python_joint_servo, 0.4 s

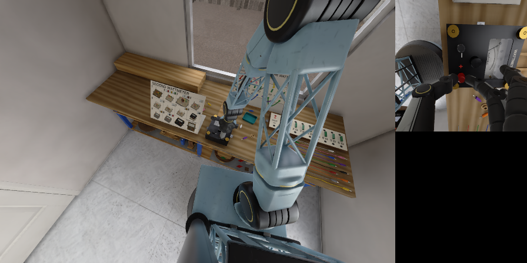R joints -20 28 -2 139 0 11 32, 466 126 871, 4 -1 -100, 97 -22 4, 13, tips 0 -18 176, 30 94 176, 0 18 178, -30 105 172. Torso joints 528. Base. Camera 5 216 1662, 48 10 -87, 20 -98 0
arm.servo_j([-0.355, 0.490, -0.043, 2.431, -0.006, 0.189, 0.550])
arm.gripper.move(0.013)
arm.move_thumb(0.000, -0.018, 0.176)
arm.move_index(0.030, 0.094, 0.176)
arm.move_middle(0.000, 0.018, 0.178)
arm.move_ring(-0.030, 0.105, 0.172)
torso.move(0.528)
base.move(0.000, 0.000, 0.000)

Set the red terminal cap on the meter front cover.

arm.servo_j([-0.365, 0.513, -0.051, 2.433, -0.007, 0.161, 0.556])
arm.gripper.move(0.000)
arm.move_thumb(0.000, -0.010, 0.173)
arm.move_middle(0.000, 0.004, 0.173)
arm.move_ring(-0.030, 0.109, 0.170)
